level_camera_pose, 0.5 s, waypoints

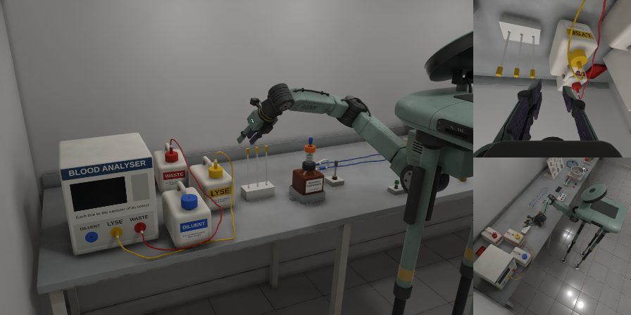R 36 483 1422, -43 73 52, -81 -7 -58, 38. Base. Camera 1565, 0 37 93, 100 0 0
R509621606457573552419493442038 B500500500

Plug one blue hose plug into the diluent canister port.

R543620643470589534405475482038
